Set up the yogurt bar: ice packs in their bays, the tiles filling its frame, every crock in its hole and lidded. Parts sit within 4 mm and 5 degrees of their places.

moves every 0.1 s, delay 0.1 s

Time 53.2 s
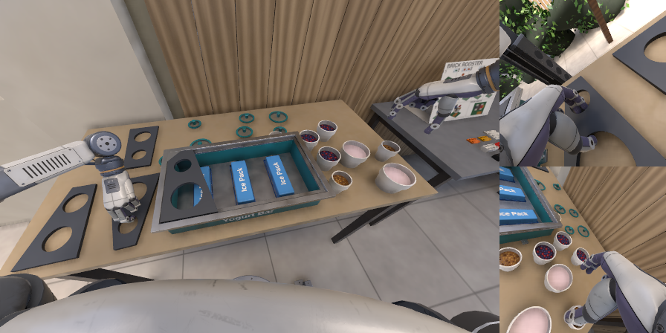C552 R619574350500600500434500575080t515499625i524595626m507594625r490540566l478539560e638540254 L402630308500600500472500596048t515486625i524423626m506424625r490460566l478461559e364561265

Lt500502500i500506500
Li500507500
Li500507500
Li500508500
L499504501t501489498i499506498m500504499r500500499l501500500
Lt502473494i498514496m500512497r500500497l501500498
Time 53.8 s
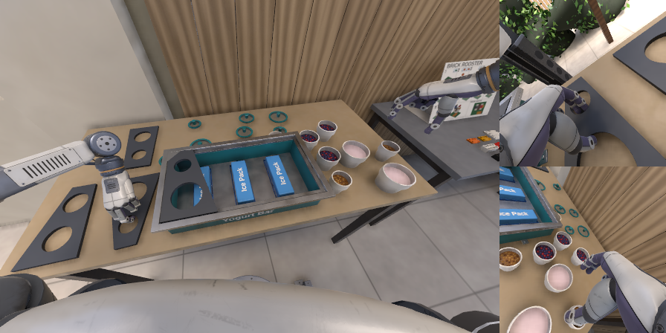C552 R619574350500600501434500575080t515499625i524595626m507594625r490540566l478539560e638540254 L402630308500600499472500596048t515486625i524426626m506422625r490460566l478461559e364561265

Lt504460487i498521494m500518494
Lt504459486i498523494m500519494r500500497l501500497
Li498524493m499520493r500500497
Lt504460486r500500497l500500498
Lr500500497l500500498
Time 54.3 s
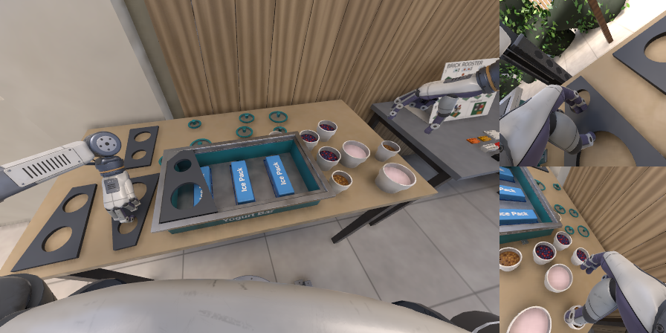C552 R619574350500600500434500575080t515499625i524595626m507594625r490540566l478539560e638540254 L402630308500600500472500596040t515481624i524427625m507425625r490460562l479461556e364561265

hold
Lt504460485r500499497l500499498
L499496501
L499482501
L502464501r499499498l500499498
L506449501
